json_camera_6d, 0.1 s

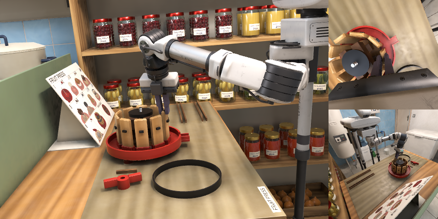R 0 1 1027, 14 85 50, 96 0 -28, 9. Base. Camera 432, -8 -96 -27
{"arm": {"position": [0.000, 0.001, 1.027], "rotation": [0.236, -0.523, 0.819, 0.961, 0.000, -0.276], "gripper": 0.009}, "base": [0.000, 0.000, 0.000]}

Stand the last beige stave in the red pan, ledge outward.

{"arm": {"position": [0.000, 0.009, 1.030], "rotation": [0.235, -0.524, 0.819, 0.961, -0.001, -0.276], "gripper": 0.000}, "base": [0.000, 0.000, 0.000]}
